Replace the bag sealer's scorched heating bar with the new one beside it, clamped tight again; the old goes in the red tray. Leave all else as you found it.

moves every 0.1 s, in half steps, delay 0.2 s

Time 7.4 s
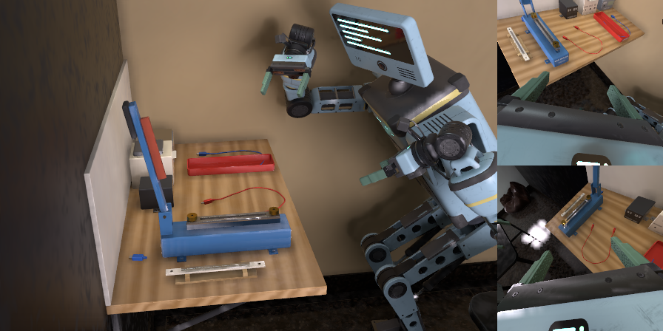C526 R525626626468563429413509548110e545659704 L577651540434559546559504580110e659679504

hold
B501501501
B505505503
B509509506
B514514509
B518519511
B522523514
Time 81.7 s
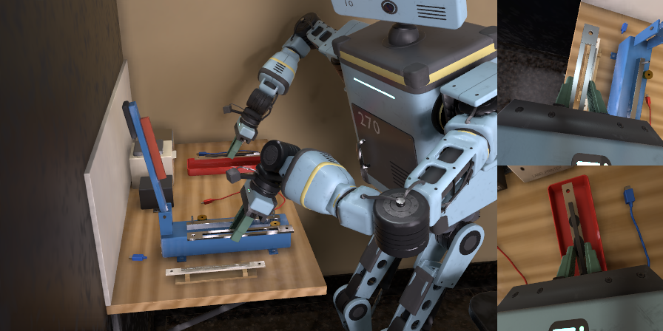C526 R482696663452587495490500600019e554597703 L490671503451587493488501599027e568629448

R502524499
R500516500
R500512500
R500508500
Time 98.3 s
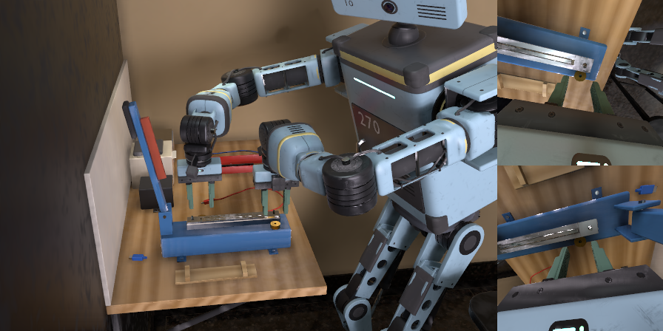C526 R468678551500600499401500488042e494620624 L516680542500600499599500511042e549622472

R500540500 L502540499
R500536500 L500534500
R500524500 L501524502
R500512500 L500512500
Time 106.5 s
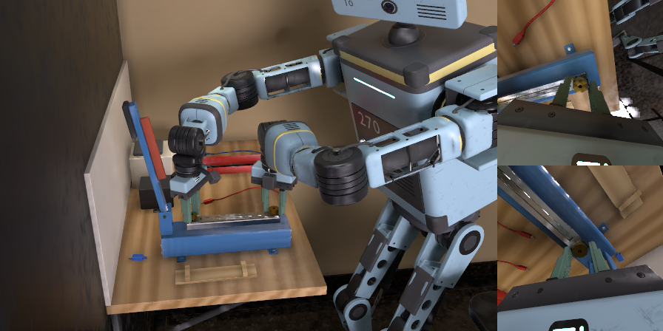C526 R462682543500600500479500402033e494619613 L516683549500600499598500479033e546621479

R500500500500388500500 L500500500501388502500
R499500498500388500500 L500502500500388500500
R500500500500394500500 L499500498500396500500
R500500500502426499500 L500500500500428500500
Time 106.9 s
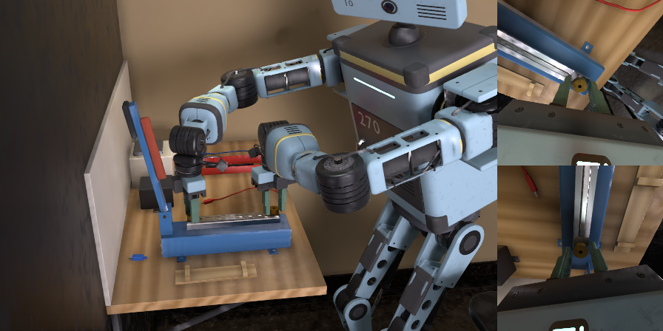C526 R462682543500600500549500413033e494618613 L516683549500600499587501550033e547624479

R500500500502470499467 L500500500500470500467
R500500500500534500500 L500500500500532500500
R500500500500584500500 L500500500500584500500
R500500500500608500500 L500500500500608500500
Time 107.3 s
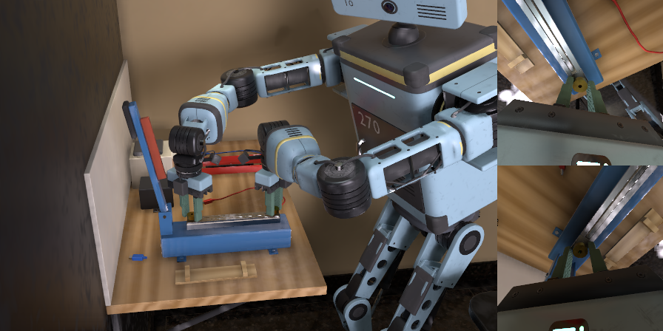C526 R462682543500600500574500433025e494617613 L516683549500600499567500575024e547627479

R500500500500612500500 L500500500500612500500
R500500500500612500500 L500500500500612500500
R500500500501612502500 L500500500500612500500
R500500500501610502500 L500500500500610500500
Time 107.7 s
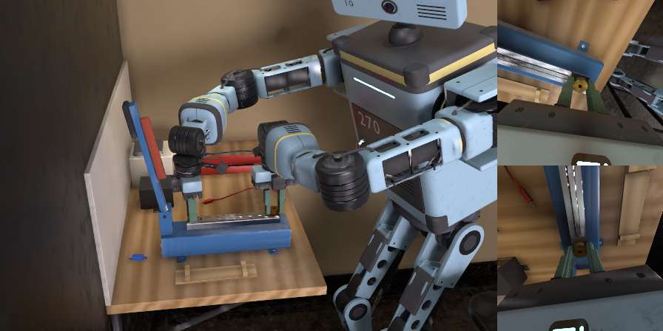C526 R462682543501600500502500400024e494618613 L516683549500600499600500502024e546622479

R500500500501604502500 L500500500500604500500
R500500500500574500500 L500500500500574500500
R500500500500530500510 L500500500500530500510
R500500500500468500509 L500500500500468500509
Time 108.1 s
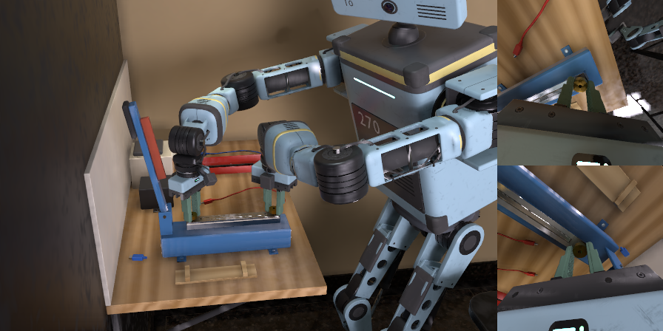C526 R462682543501600500436501423024e494620613 L516683549500600499577499436024e545619479

R500500500500416500500 L500500500500416500500
R500500500500392500500 L500500500500392500500
R500500500500388500500 L500500500500388500500
R500500500500388500500 L500500500500388500500
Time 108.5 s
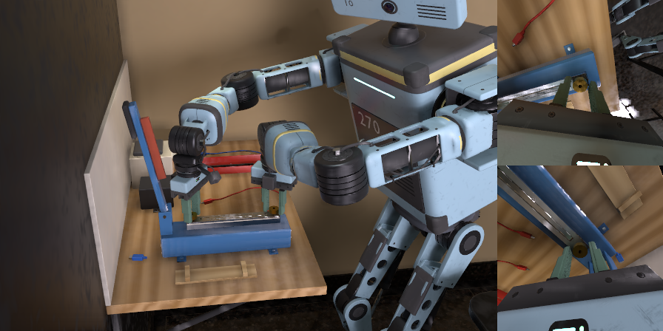C526 R462682543500600500479500402033e494619613 L516683549500600499598500479033e546621479

R501500502500388500500 L500500500500388500500
R500500500500388500500 L500502500500390500500
R500500500499396498500 L500500500498394501500
R500500500500428500500 L500500500498426501500
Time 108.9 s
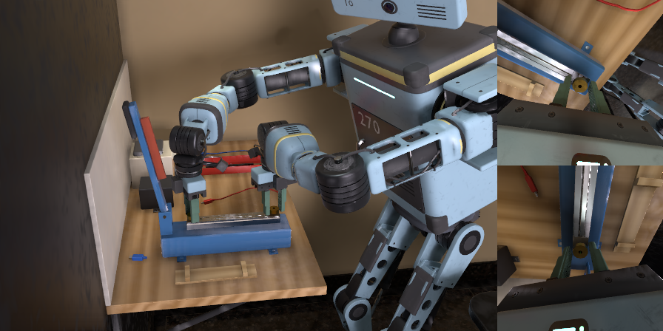C526 R462682543500600500559500419033e494618613 L516683549500600499581500558033e547625479

R498500501500470500467 L500500500500470500467
R500500500500532500500 L500500500500534500500
R500500500500584500500 L500500500500586500500
R500500500500608500500 L500500500500608500500
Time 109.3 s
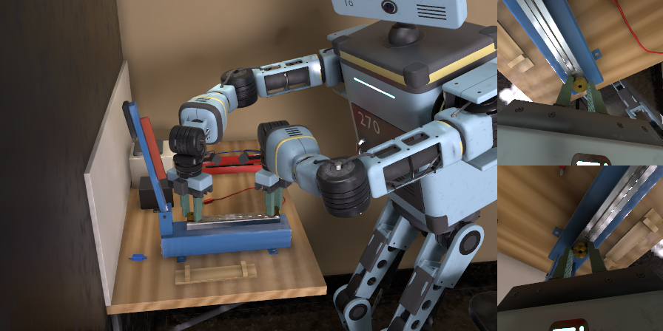C526 R462682543500600500579499439025e494617613 L516683549500600499561501580025e547627479

R500500500500612500500 L500500500500610500500
R500500500500612500500 L500500500500610500500
R500500500500612500500 L500500500500612500500
R500500500500612500500 L500500500500612500500
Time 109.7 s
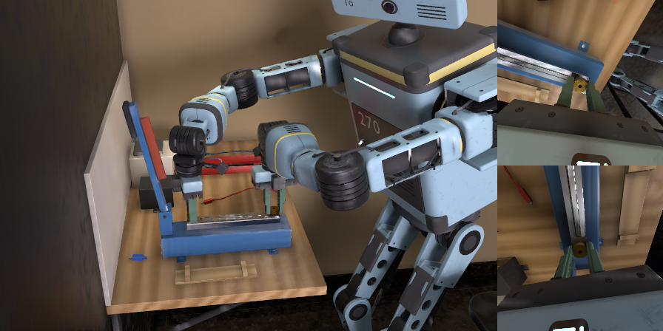C526 R462682543500600500502500400024e494619613 L516683549500600499600500503024e546622479

R500500500500606500500 L500500500500606500500
R500500500500572500500 L500500500500572500500
R500500500500528500510 L500500500500530500510
R500500500500468500509 L500500500500468500509
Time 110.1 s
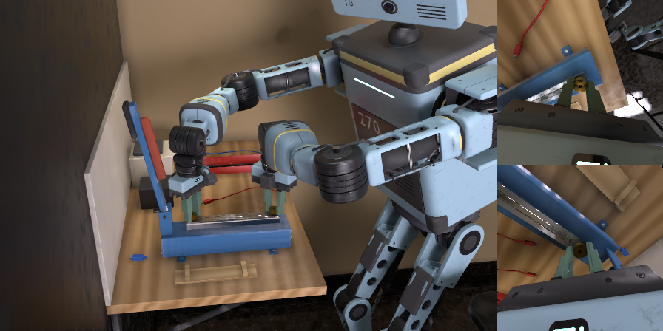C526 R462682543500600500436500423024e494620613 L516683549500600499577499437024e545619479

R500500500500416500500 L500500500500416500500
R500500500500394500500 L500500500500394500500
R500500500500388500500 L500500500500388500500
R501500502500388500500 L500502500500388500500
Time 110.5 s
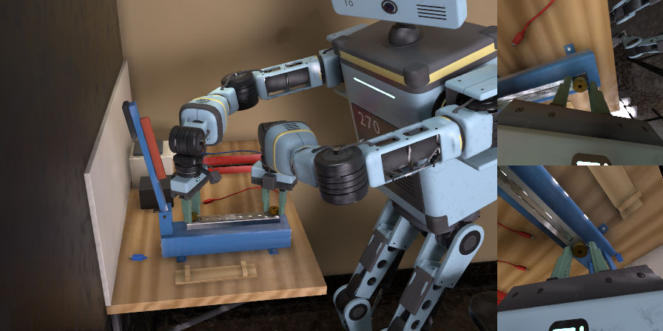C526 R462682543500600500479500402033e494619613 L516683549500600499598500479033e546621479

R501500502502388499500 L500500500500388500500
R500500500502388499500 L500500500500388500500
R499500498500394500500 L500500500500394500500
R499500498500428500500 L500500500500428500500
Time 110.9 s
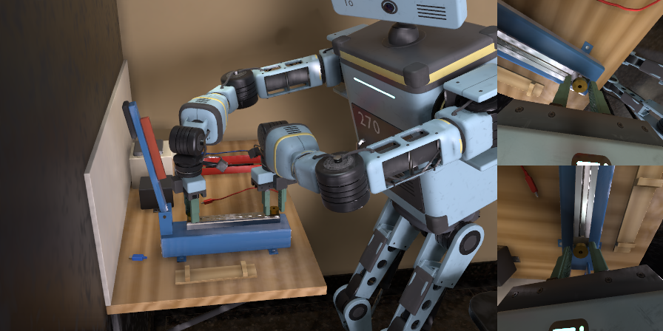C526 R462682543501600500558500419033e494618613 L516683549500600499581500558033e547625479

R500500500500472500467 L500500500500472500467
R500500500500532500500 L500500500500532500500
R500500500500584500500 L500500500500584500500
R500502500500606500500 L500500500500608500500
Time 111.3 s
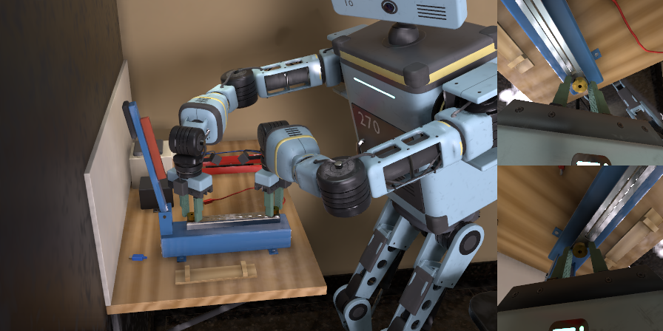C526 R462682543500600500574500433025e494618613 L516683549500600499567500574025e547626479

R500502500500612500500 L500500500500612500500
R500500500500612500500 L500500500500612500500
R500500500500612500500 L500500500500612500500
R500500500501612502500 L500500500500612500500
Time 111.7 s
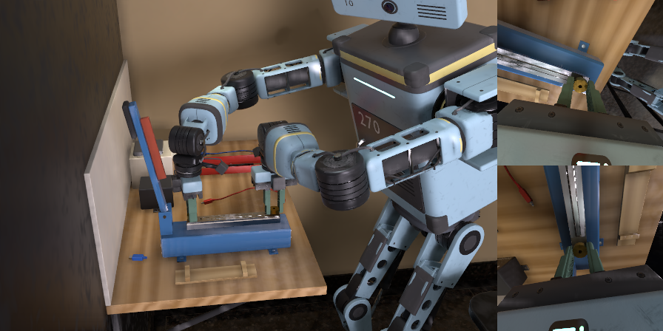C526 R462682543501600500503500400024e494619613 L516683549500600499600500503024e546622479

R500500500501606502500 L500500500500606500500
R500500500500574500500 L500500500500574500500
R500500500500538500500 L500500500500538500500
R500500500500514500500
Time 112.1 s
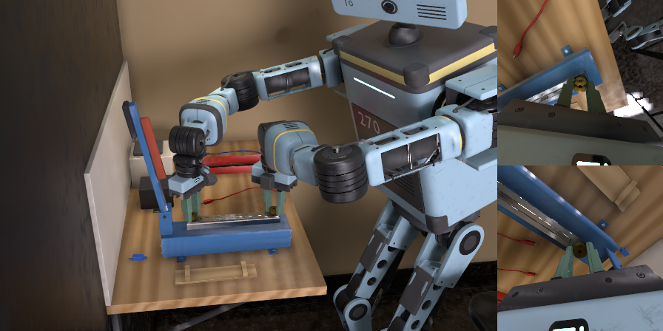C526 R462682543501600500436500423024e494620613 L516683549500600499577499436024e545619479

hold
hold
R500500500500454500510 L500500500500454500510
R500500500500406500509 L500500500500408500509
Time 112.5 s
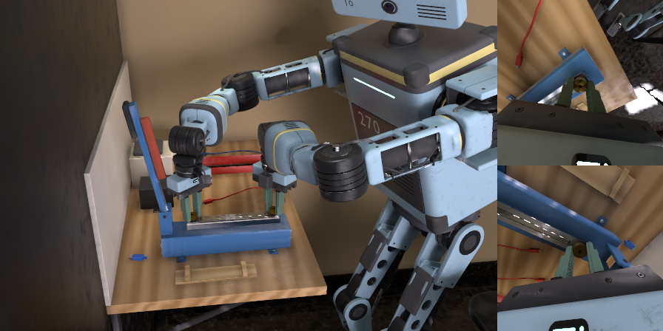C526 R462682543501600500431500427024e494620613 L516683549500600499573499432024e545619479

R500500500500388500500 L500500500500390500500
R501500502500390500500 L500500500501390502500
R501500502500390500500 L500500500500388500500
R500500500500388500500 L500500500500388500500
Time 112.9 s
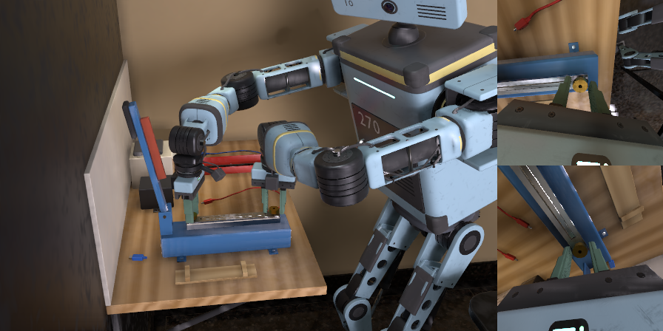C526 R462682543500600500500500400033e494619613 L516683549500600499600500499033e546622479

R498502501500388500500 L500500500500388500500
R500500500500396500500 L500500500500394500500
R500500500500428500500 L500500500500428500500
R500500500502470499467 L500500500500470500467
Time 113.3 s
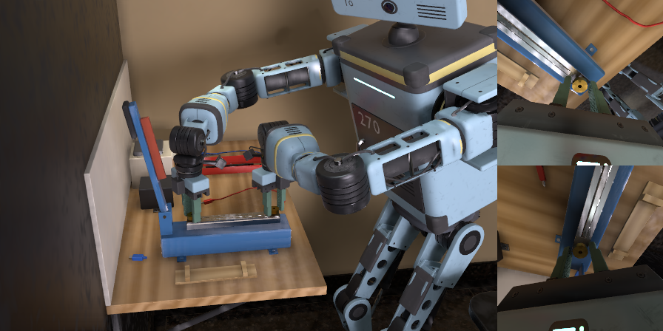C526 R462682543500600500572500431033e494618613 L516683549500600499569501573033e547626479

R498500501502532499500 L500500500500532500500
R500500500500584500500 L500500500500584500500
R500500500498608501500 L500500500500608500500
R498500501500612500500 L500500500500612500500
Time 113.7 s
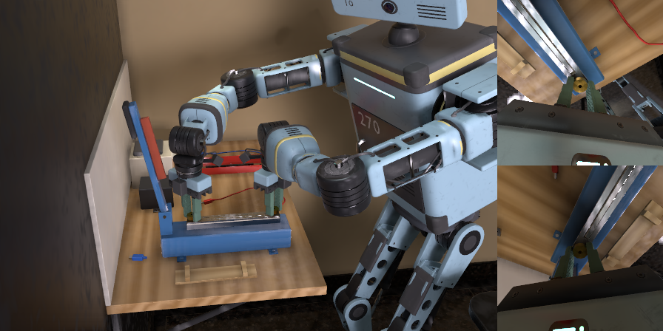C526 R462682543501600500561500421024e494618613 L516683549500600499579500561024e547625479

R498500501500612500500 L500500500500612500500
R498500501501612502500 L500500500500612500500
R498500501501612502500 L500500500500612500500
R498500501501606502500 L500500500500606500500
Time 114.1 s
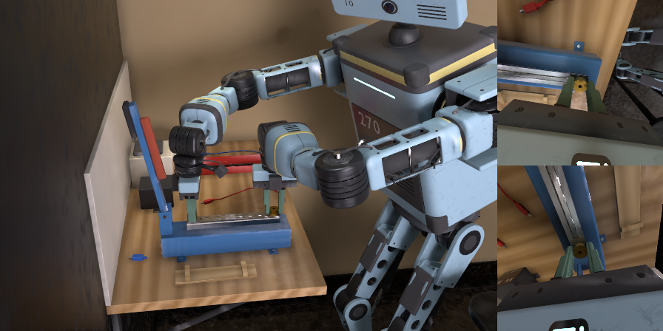C526 R463682543501600500482500402024e494619613 L516683549500600499598500482024e546621479

R498500501501572502500 L500500500500572500500
R498500501500530500510 L500500500500530500510
R499500503500468500509 L500500500500468500509
R499500503501416502500 L500500500500416500500
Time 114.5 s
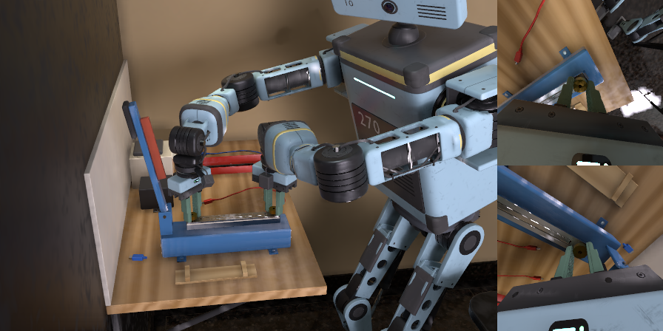C526 R462682543501600500435500424024e494620613 L516683549500600499576499435024e545619479

R500500500500392500500 L500500500500392500500
R500500500500390500500 L500500500500390500500
R500500500500390500500 L500502500500390500500
R500500500500388500500 L500500500500388500500
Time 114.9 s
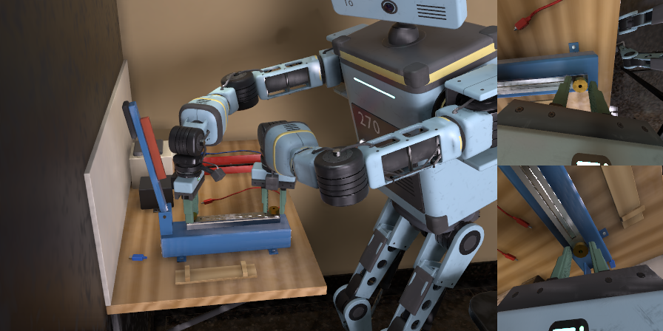C526 R462682543500600500499500400033e494619613 L516683549500600499600500500033e546622479

R500500500500388500500 L500500500500388500500
R502500499500394500500 L500500500498394501500
R500498500500426500500 L499500498498426501500
R500500500502472499467 L500500500500472500467
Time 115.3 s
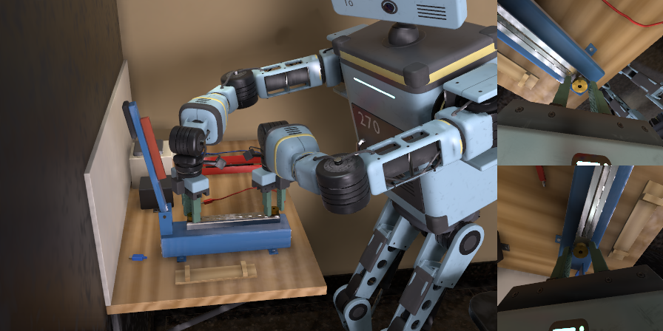C526 R462682543500600500573500431033e494618613 L516683549500600499568501573033e547626479

R500500500502534499500 L500500500500534500500
R500500500500584500500 L500500500500584500500
R500500500498606501500 L500500500500606500500
R500500500500610500500 L500500500500612500500
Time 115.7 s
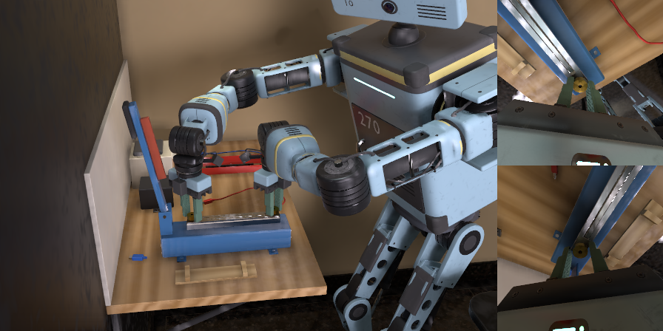C526 R462682543501600500560500420033e494618613 L516683549500600499580501560024e547625479

R500500500500612500500 L500500500500612500500
R498500501501612502500 L500500500500610500500
R498500501501612502500 L500500500500612500500
R498500501500604500500 L500500500500606500500
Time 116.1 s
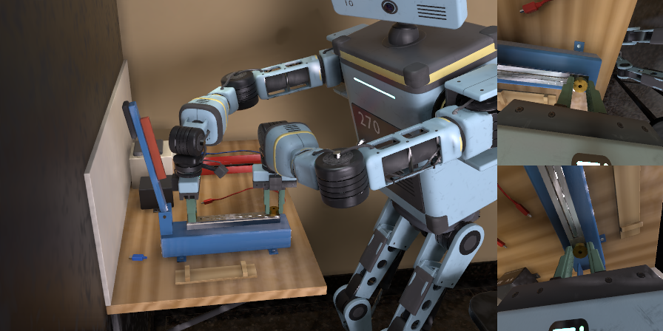C526 R463682543501600500482500402026e494619613 L516683549500600499598500482024e546621479

R498500501500572500500 L500500500500572500500
R498500501500530500510 L500500500500530500510
R499500503500468500507 L500500500500468500509
R499500503500416500500 L500500500500416500500
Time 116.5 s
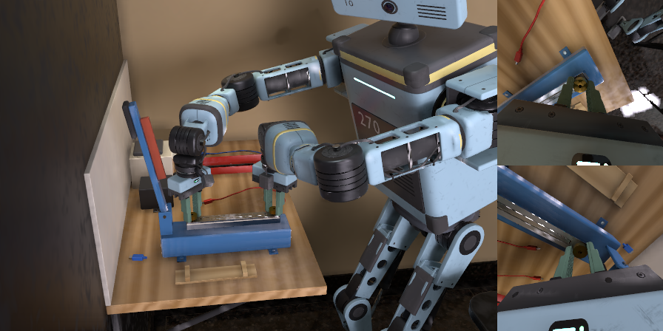C526 R462682543501600500434500425029e494620613 L516683549500600499575499434030e545618479

R500500500500394500500 L500500500500394500500
R501500497500388500500 L500500500500388500500
R501500497500388500500 L500500500500388500500
R500500500500388500500 L500500500500388500500
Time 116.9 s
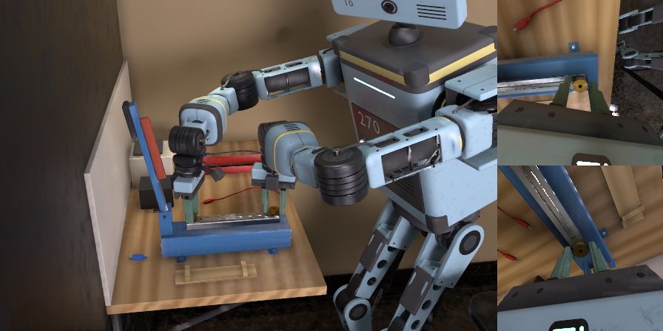C526 R462682543501600500489500401032e494619613 L516683549500600499599500489033e546620479

R501500502500388500500 L500500500500388500500
R500500500500394500500 L500500500500394500500
R500500500500426500500 L500500500500426500500
R500500500500472500467 L500502500500470500467
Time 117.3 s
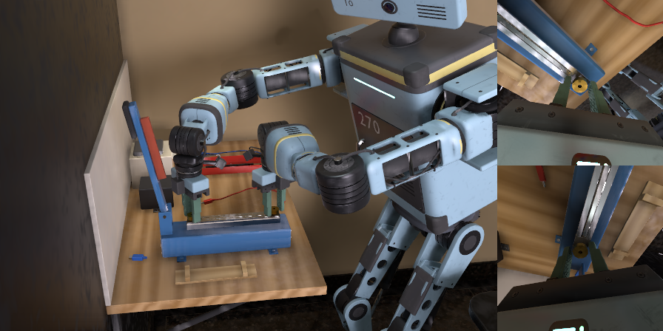C526 R462682543500600500566500425032e494618613 L516683549500600499575500566033e547625479

R500500500500534500500 L500500500500534500500
R498500501500584500500 L500500500500586500500
R500500500500606500500 L500500500500606500500
R500500500500612500500 L500500500500610500500
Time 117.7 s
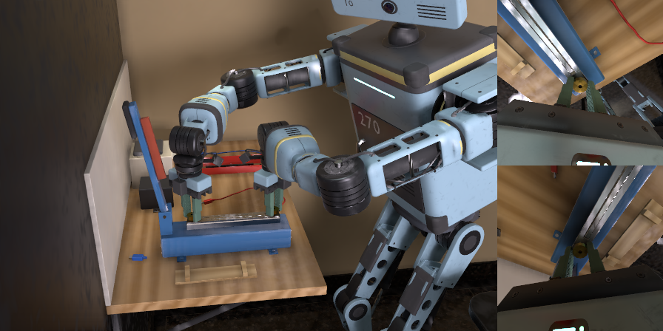C526 R462682543500600500561499420026e494618613 L516683549500600499580500560024e547625479

R498500501500612500500 L500500500500612500500
R498500501500612500500 L500500500500612500500
R498500501500612500500 L500500500500612500500
R498500501500606500500e500498500 L500500500500606500500
